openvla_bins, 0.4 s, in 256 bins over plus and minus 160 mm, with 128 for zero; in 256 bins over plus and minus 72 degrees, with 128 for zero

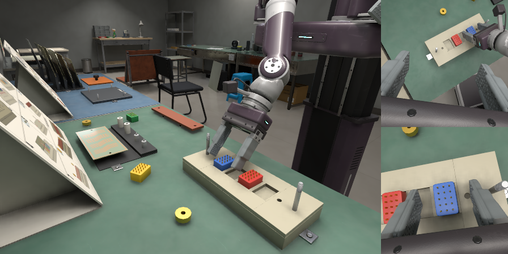R 79 68 525, -51 86 -3, -59 -32 74, 68. L 279 -150 292, -59 73 34, 5 -39 92, 94. Base. Camera 324, 2 -92 -39

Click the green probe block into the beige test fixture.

127 111 122 128 128 128 183 128 128 128 128 128 128 255 128 128 128
